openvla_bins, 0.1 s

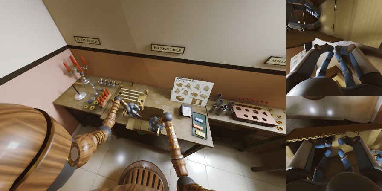R 92 323 982, -35 53 77, -51 -80 32, 34, tips 0 -23 175, 30 0 179, 0 30 179, -26 2 177. L -51 212 1071, 76 61 25, -61 79 -8, 10, tips 0 15 179, 15 0 179, 1 -15 179, -15 0 179. Base. Camera 1755, 0 -66 -75

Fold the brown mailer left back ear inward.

128 128 128 128 128 128 73 128 127 128 128 128 128 128 128 128 128 128 128 128 128 128 128 128 128 13 128 128 128 128 128 128 128 128 128 128 128 128 128 128 128
